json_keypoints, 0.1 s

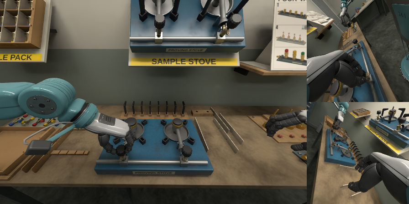R 406 -386 183, 18 20 -96, 64 72 27, 45, tips 15 17 124, 22 76 125, 4 77 125. L 402 104 138, -2 0 -100, -25 97 0, 24, tips 15 -27 124, 21 -67 126, 4 -66 125. Base. Head 0 33. Camera 212 0 439, 84 0 -54, 0 -100 0
{"right": {"points": [384.7, -409.1, 299.0, 385.3, -409.0, 174.7, 427.2, -362.2, 192.0], "thumb": [15.1, 16.5, 124.3], "index": [21.6, 76.4, 125.2], "middle": [4.3, 77.0, 125.0]}, "left": {"points": [405.0, 104.6, 257.9, 397.0, 125.5, 138.0, 408.0, 82.6, 137.9], "thumb": [15.2, -27.1, 124.3], "index": [21.1, -66.9, 125.5], "middle": [3.8, -66.0, 125.1]}, "base": [0.0, 0.0, 0.000], "head": [0.000, 0.571]}

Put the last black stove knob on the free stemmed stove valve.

{"right": {"points": [384.8, -409.0, 299.0, 385.3, -409.0, 174.6, 427.3, -362.1, 192.0], "thumb": [15.3, 15.8, 124.3], "index": [21.5, 76.1, 125.1], "middle": [3.8, 77.6, 125.5]}, "left": {"points": [405.0, 104.5, 259.5, 398.7, 119.0, 139.5, 406.3, 89.2, 139.5], "thumb": [15.2, -28.6, 123.8], "index": [21.1, -65.9, 125.0], "middle": [3.8, -66.0, 124.6]}, "base": [0.0, -0.1, 0.000], "head": [-0.002, 0.572]}
